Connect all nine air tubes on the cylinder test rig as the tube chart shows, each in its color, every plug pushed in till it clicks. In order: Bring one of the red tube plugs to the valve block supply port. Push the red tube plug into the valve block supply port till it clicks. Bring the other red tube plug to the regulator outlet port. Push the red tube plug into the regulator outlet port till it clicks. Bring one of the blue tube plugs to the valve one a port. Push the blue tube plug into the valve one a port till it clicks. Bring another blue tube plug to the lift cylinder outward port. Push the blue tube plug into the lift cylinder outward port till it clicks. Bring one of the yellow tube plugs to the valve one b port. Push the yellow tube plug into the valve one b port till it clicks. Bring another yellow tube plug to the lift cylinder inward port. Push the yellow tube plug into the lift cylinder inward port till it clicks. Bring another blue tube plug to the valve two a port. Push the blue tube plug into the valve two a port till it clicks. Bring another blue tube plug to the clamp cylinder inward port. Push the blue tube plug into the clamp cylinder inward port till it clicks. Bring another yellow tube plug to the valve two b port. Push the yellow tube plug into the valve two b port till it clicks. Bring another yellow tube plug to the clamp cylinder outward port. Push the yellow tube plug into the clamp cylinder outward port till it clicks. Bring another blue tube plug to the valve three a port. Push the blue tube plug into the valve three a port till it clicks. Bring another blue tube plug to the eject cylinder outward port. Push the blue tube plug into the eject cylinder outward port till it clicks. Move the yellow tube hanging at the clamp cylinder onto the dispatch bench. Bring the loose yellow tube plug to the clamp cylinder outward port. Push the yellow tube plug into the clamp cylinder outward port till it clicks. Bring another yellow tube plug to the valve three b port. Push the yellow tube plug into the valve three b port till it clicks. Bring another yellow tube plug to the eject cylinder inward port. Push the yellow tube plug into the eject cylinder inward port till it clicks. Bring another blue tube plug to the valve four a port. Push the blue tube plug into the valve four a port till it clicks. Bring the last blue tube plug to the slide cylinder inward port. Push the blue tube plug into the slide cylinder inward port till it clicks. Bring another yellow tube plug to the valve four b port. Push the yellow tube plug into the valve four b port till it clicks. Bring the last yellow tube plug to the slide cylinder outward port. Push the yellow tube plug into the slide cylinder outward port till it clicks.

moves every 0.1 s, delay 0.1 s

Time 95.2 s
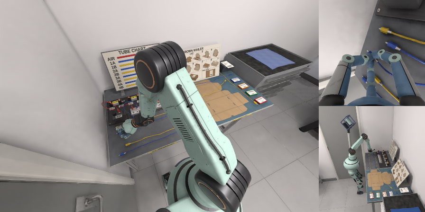C553 R440668322426567492567574507000t500496640i510502643m490502643e503543311 E480553

R498464507501494491500
R497460512502491487500
R497460518504490484500
R497465523505490483500
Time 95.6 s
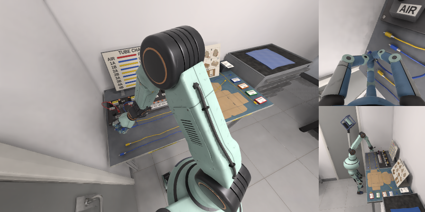C553 R439654325435575487574566513000t500496640i510502643m490502643e509532302 E480553

R496469525505489483500
R496470530506487481500
R496473537509486478500
R497476543512485476500
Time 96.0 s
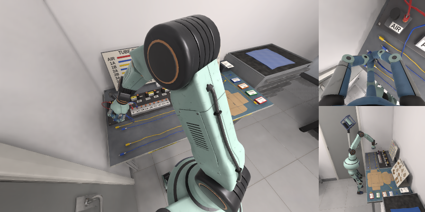C553 R439640335459590484584544531000t500496640i510502643m490502643e511528298 E480553

R497481545513484476500
R497486546515483476500
R497492544516484478500
R497497544517484479500
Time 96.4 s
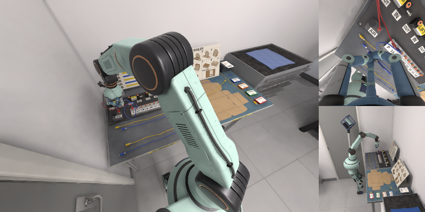C553 R439632355494600496583507556000t500496640i510502643m490502643e501537302 E480553

R498503543518483480500
R499509543520483480500
R499513541521483482500
R500520540522483484500
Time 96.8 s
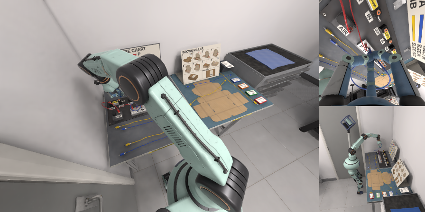C553 R440632375522595524564468570000t500496640i510502643m490502643e490550306 E480553

R501527537523483485500
R500533531520485488500
R499537523514489492500
R500536515508494496500
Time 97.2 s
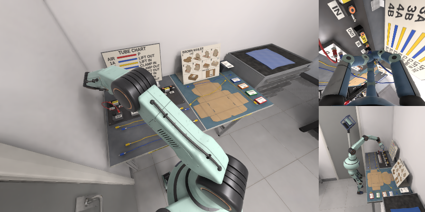C553 R440641392531576557537435566000t500496639i510502643m490502643e484560308 E480553

R501529507504497498500
R501518502
R501510500
hold
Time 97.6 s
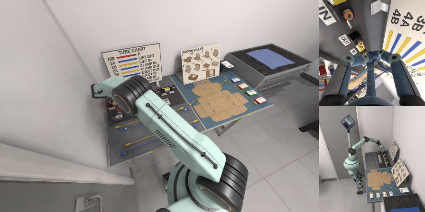C553 R440652397531570564531429563000t500496639i510501643m490502643e481568310 E480553

R501502499
hold
R500501500
hold
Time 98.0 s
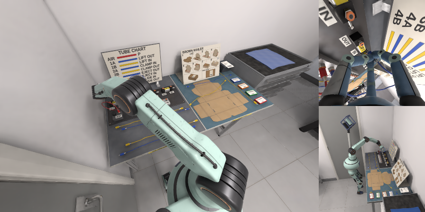C553 R441653397531570564531429563000t500496639i510501643m490502643e481568310 E480553

hold
hold
hold
hold
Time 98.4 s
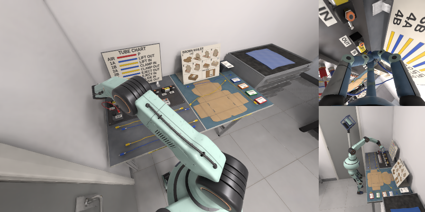C553 R441653397531570564531429563000t500496639i510501643m490502643e481568310 E480553

hold
R500501499
R500506499500500501500
R500512498
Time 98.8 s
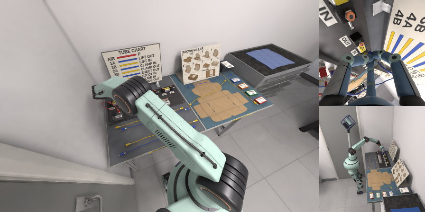C553 R441654397531570564531429563000t500496639i510501643m490502643e481568310 E480553

R501512499501500501500
R500509500
R500507500
R500508500
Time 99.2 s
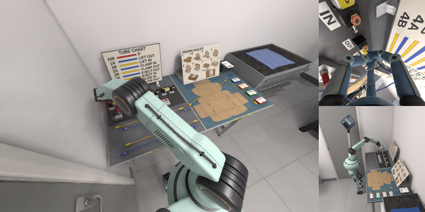C553 R441658396530570565532429562000t500496639i510501643m490502643e480570310 E480553

R500507500
R500507500
R500506500
hold
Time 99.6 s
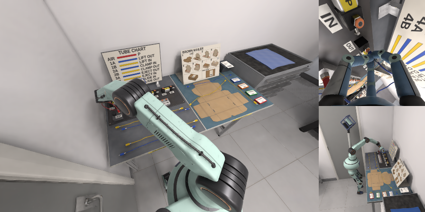C553 R441661396530570565532428562000t500497639i510502643m490502643e480571311 E480553

Rm533485470
hold
Ri467485470
hold
Rt500515489i468485471m532485471
R500502500t500508495i475489481m525489481
R501501500498500500500t500494503i493500496m507499496
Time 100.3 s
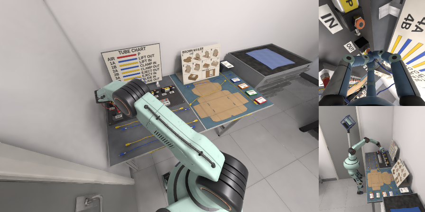C553 R441661396530570565532428562000t500497639i510502643m490502643e480572311 E480553

R501500501493500502500t500483507i507508503m493507503
R501499502487500505500t500483506i509509503m491509503
R502498503484500507500i510509504m490510504
R502497504485500507500i505504502m495505502
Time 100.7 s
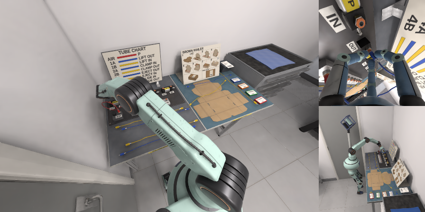C553 R441661396527579556535438571022t500481646i516509646m484509646e482570312 E480553

R501497504485500507500i501501500m498501500
R502497504485500507500m500499500
R502498504485500507500
R502498504485500506500
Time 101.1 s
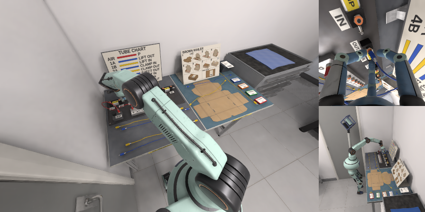C553 R442660397517591537541459582028t500478646i519511646m481511647e487570317 E480553

R502499504485500506500
R501500502487500506500
R500499501491499504500
hold
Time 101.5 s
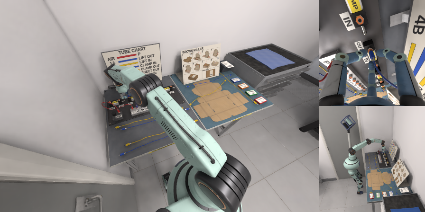C553 R442660398509598518543480588028t500478646i518511646m481511647e490575323 E480553

R500500500499500501500
hold
hold
hold
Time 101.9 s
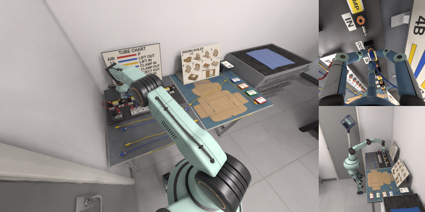C553 R442660398507598516543483589028t500478646i518511646m481511647e491576324 E480553

R501500501t500504500i496498500m505497499
R502501502
Rt500504500i496498500m505497500
Rt500504500i496497500m504498500
Rt500504500i496497500m504498500
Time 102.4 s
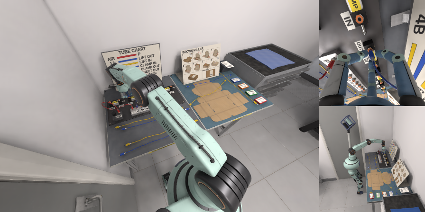C553 R442660399507598516543482589019t500482646i515509646m485508646e491576324 E480553

Rt500504500i496497500m504498500
Rt500504500i496498500m504498500
Rt500504500i499500500m504498500
Rt500500499i498499499m501499499
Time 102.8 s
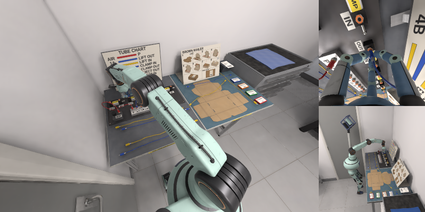C553 R442660399507598516543482589010t500486647i512507647m489506647e491576324 E480553

R499502499t500512493i483490489m516491489
R499505499t500522486i471483477m527484478
R499507499t500523486i471483476m528484477
R500510500t500524484i469482473m530483474
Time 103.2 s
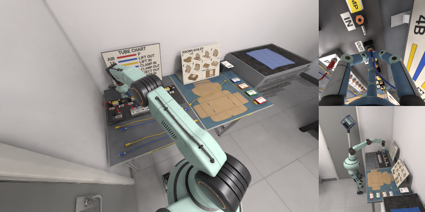C553 R442660398507598516543482589006t500489645i510506646m491505645e491576324 E480553

R500513500t500526482i466480469m533481470
R500514500t500528479i464478464m535479465
R500513500t500528480
hold
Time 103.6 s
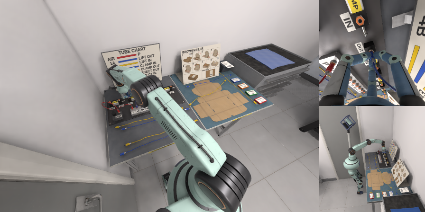C553 R441662399507598516543482589005t500490644i509506645m492506645e490577325 E480553

Ri464478465
R500507501
R500502501
R500500501
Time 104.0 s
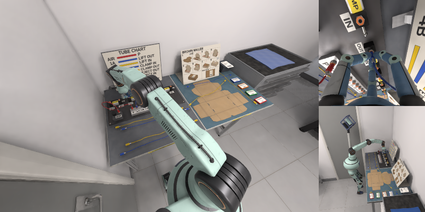C553 R441662399507598517543482589005t500490644i509506645m492506645e490577325 E480553

R500498501
hold
R500498500t500524484i468481472m531482473
Rt500522486i471483476m528484477
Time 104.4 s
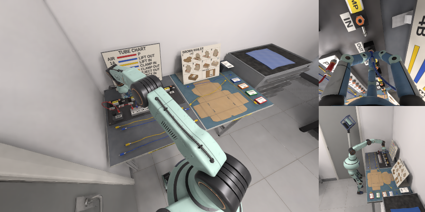C553 R442662398507598516543483589005t500490644i509506645m492505645e491577324 E480553

Rt500521487i472484478m527484479
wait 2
R501498500
R501497500
hold
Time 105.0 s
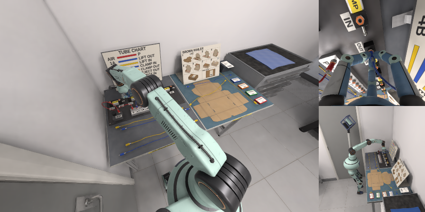C553 R442661398507598516543483589006t500489645i510506646m492505645e491577324 E480553

hold
R500498500t500512494i485491491m515492491
R500499500t500501500i499500500m501500500
Rt500498500i502501500m498501500
Rt500496499i503502499m497502499
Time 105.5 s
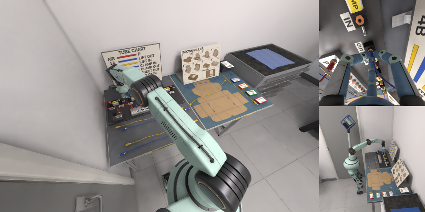C553 R442661398507598516543482589009t500487646i511506647m490506646e491577324 E480553

R501499500t500493499i507504499m492505499
R501497499t500492500i507504500m492505500
R500493499t500495501i505503501m494503501
R500489500
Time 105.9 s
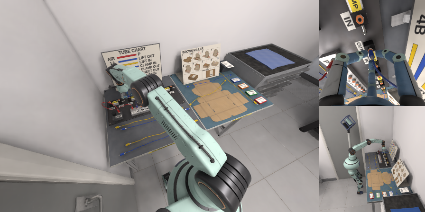C553 R442660398507598516543482589025t500479645i517510646m483510646e491576324 E480553

R500480500t500500501
R501470500
R505458498
R512451495499499500500
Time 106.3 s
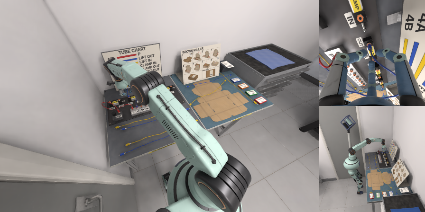C553 R442649398507598516543482589027t500479647i518511647m482510646e492572323 E480553

R525455490496493501500
R538463486493485502500
R548473483489478502500
R552483481487473502500
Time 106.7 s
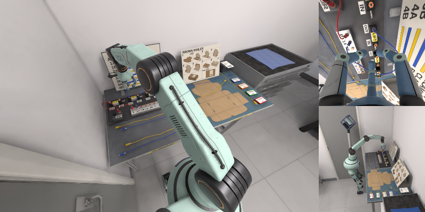C553 R455631393503599510529489595027t500479647i518511647m482510646e501553319 E480553

R552491481486471501500
R552495481486471500500
R553499481486471498500
R553502481486471496500
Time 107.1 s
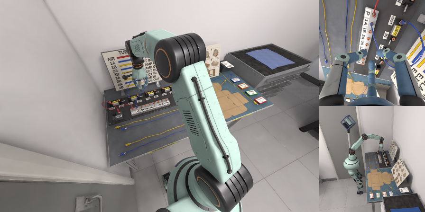C553 R477628383501600492487508599027t500479647i518511647m482510646e515540316 E480553

R551504481486471495500
R551506481487470494500
R550508482488471492500
R551510481489471490500
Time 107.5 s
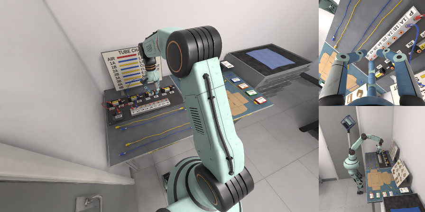C553 R499629374514596477448528581027t500479647i518511647m482510646e522537316 E480553

R550511481490471490500
R551513480491470489500
R550516480493471488500
R550519480494470487500
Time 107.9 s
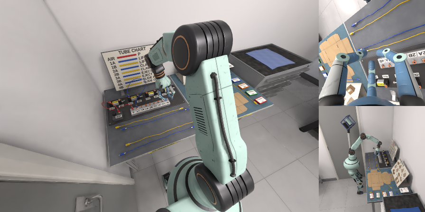C553 R521634365538589475425546548027t500479647i518511647m482510646e525533313 E480553

R550523480495470486500
R550526479496470486500
R549531480498471486500
R546535481500472487500
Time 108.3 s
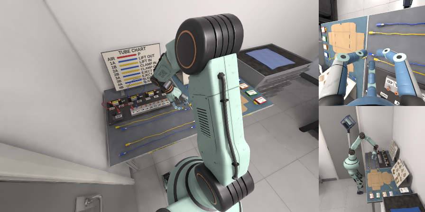C553 R544644356562578491423563510027t500479647i518511647m482510646e526530310 E480553

R538539484501475488500
R527539489501480491500
R515533494500487495500
R507524497
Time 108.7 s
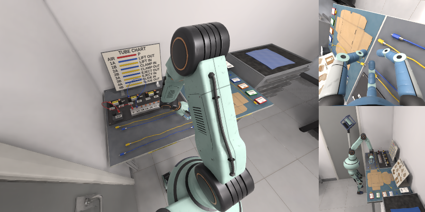C553 R559660351573567514434574486027t500479647i518511647m482510646e524535315 E480553

R503514499
R502506500
hold
hold
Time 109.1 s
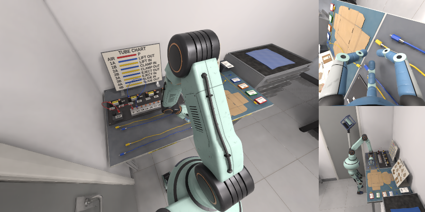C553 R560664350573567515435574485027t500479647i518511647m482510646e523539319 E480553

hold
hold
hold
R500501500
R500502500
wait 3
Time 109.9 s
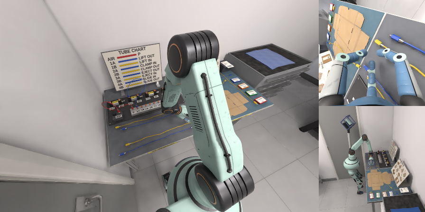C553 R560665350573567515435574485027t500479647i518511647m482510646e523540319 E480553

R498504494501498500500
R496509487501496500500
R497513484500494500500
R499515484500493500500
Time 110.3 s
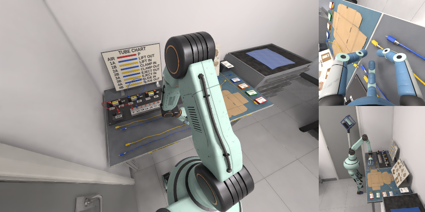C553 R559668347572567519436575483027t500479647i518511647m482510646e521541320 E480553

R501515489500494500500
R503513495500496500500
R503511498
R501508500
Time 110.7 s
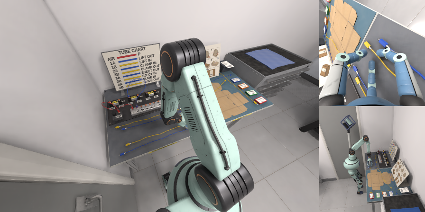C553 R560674343571566524437575478027t500479647i518511647m482510646e518545322 E480553

R503505501
R506501502
R510500504
R514500505
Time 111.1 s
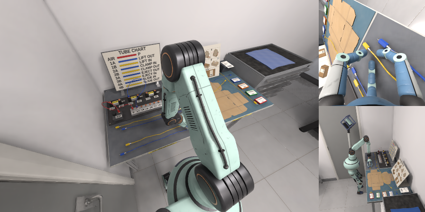C553 R562675344570567524437575478027t500479647i518511647m482510646e519547324 E480553

R515500506
R514500505
R512500504
R510500504
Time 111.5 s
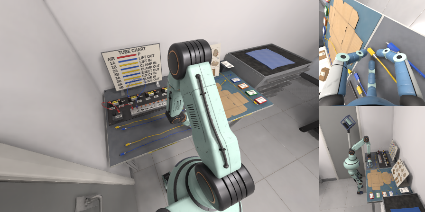C553 R568675346570567524437574478027t500479647i518511647m482510646e524547326 E480553

R507499503
R504500501
R501502500
R500504500
